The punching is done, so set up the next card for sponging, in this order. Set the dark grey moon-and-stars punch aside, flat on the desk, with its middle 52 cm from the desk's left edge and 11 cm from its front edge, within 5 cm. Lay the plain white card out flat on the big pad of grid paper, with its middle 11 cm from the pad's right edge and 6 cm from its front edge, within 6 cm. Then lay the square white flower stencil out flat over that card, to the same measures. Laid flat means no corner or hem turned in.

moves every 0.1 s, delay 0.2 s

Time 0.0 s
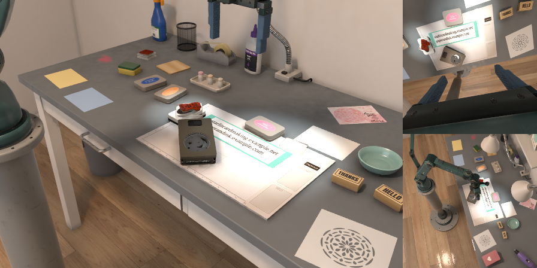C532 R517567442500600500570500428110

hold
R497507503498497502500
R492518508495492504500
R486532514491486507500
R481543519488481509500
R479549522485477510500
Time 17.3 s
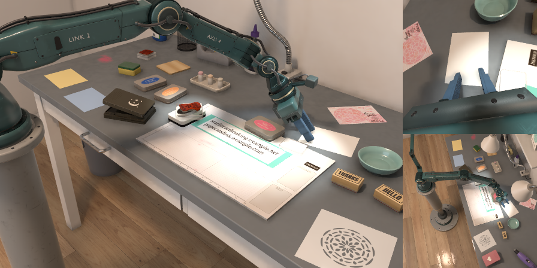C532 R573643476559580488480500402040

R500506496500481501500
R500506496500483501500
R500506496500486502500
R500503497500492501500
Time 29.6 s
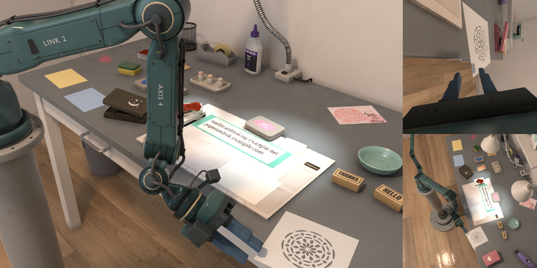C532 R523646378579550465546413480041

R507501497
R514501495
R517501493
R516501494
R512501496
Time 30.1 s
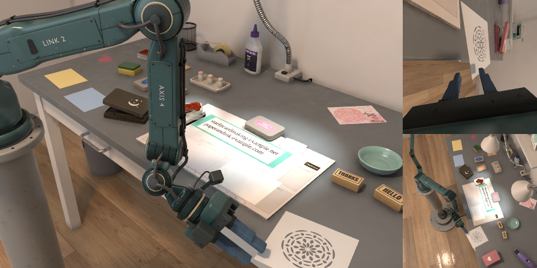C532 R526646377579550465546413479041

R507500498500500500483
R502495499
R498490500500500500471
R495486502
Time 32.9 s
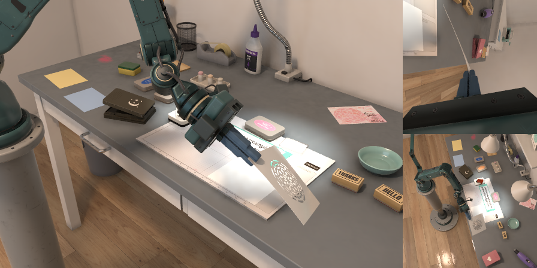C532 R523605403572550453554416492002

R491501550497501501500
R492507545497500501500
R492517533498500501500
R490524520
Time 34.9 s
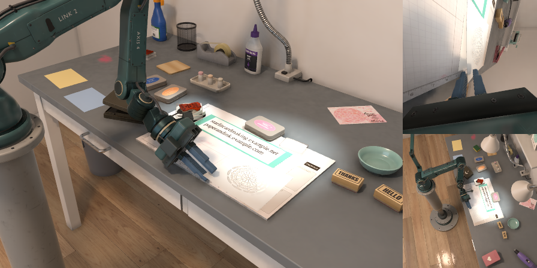C532 R505639429570550449556417496016

R484499511500500500507
R480493514
R482484513500500500528
R489468509
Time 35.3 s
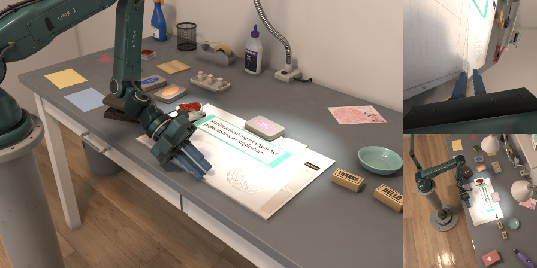C532 R500638432570550449556417496016

R495455504500500501531
R499453500
R500460499500500500503
R500472499
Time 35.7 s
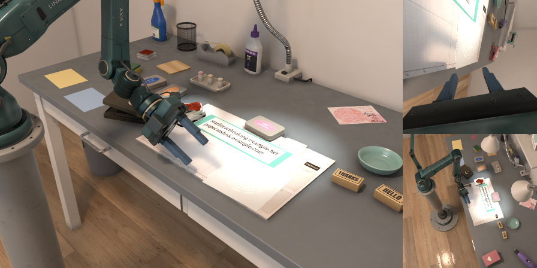C532 R497623434570550450556417496057

R500483500
R500493500
hold
hold
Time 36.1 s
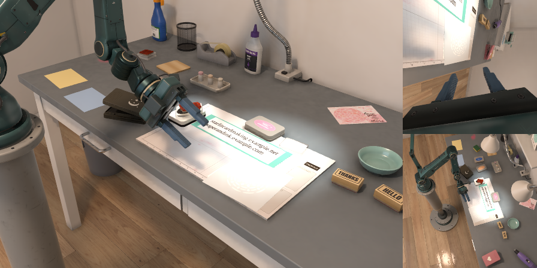C532 R497615434570550450556417496060

hold
hold
hold
hold
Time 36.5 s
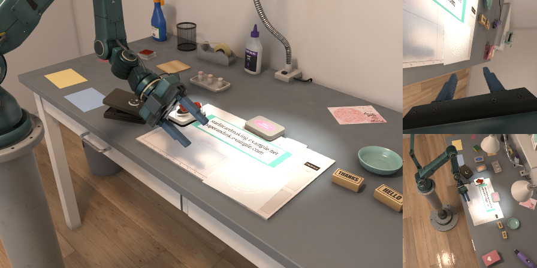C532 R497615434570550450556417496060

hold
hold
hold
hold
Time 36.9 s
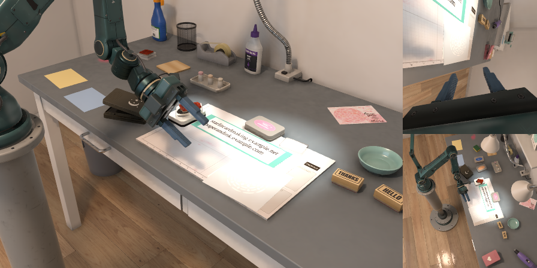C532 R497615434570550450556417496060

done
